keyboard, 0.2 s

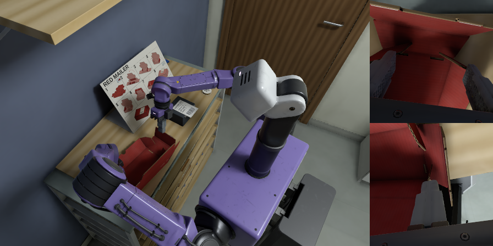R -85 910 714, -4 96 -27, 60 24 76, 0. L -266 977 499, -3 100 6, -79 -7 61, 94. Base. Camera 1927, 2 77 64, 100 -2 0

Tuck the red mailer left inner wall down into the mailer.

R> d14 f30 w21 k2 l2
